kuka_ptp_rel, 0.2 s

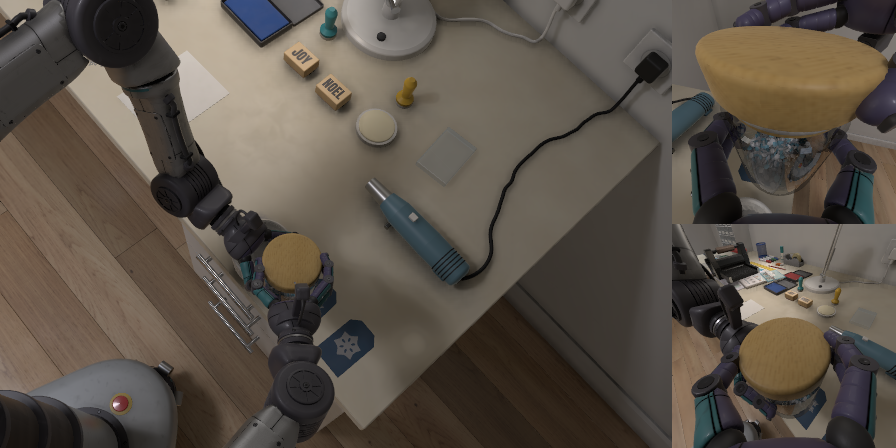R joints 87 -11 61 45 13 -39 -10, 380 197 197, -8 93 -35, 100 9 1, 63, tips 0 -37 96, 8 37 97, -8 37 97. L joints 109 52 14 112 -70 49 72, 382 198 143, 80 -54 -26, -56 -83 0, 62, tips 0 37 96, 8 -36 97, -8 -37 97. Torso joints 415. Camera 355 -37 902, 10 38 -92, 99 5 12

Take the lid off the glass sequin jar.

R: PTP_REL {A1 0.96, A2 1.51, A3 0.02, A4 1.18, A5 0.06, A6 -0.59, A7 0.14}
R: GRIP(47.8)
L: GRIP(47.1)
